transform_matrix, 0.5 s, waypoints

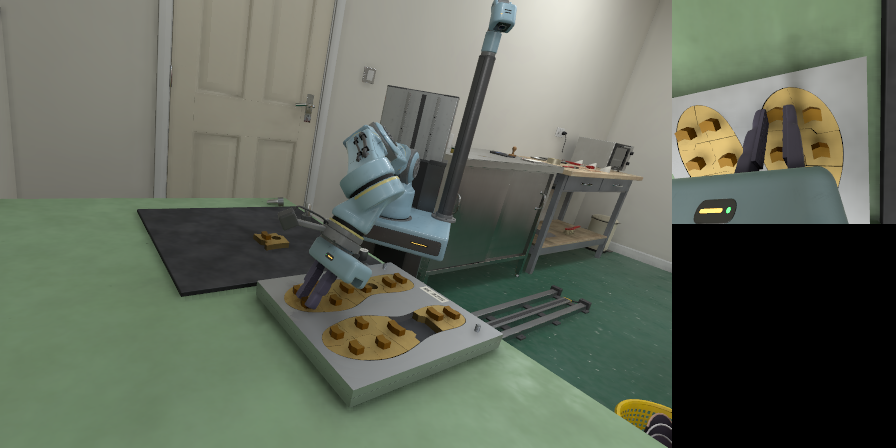R 849 8 45, 38 -28 -88, -60 -80 0, 17. Camera 1356 172 336, -92 -25 -31, -31 94 17
matrix: 0.702 -0.604 0.377 0.849 -0.535 -0.797 -0.281 0.008 0.470 -0.004 -0.882 0.045; gripper: 0.017

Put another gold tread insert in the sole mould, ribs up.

matrix: 0.702 -0.605 0.375 0.849 -0.540 -0.796 -0.274 0.008 0.464 -0.010 -0.886 0.045; gripper: 0.032
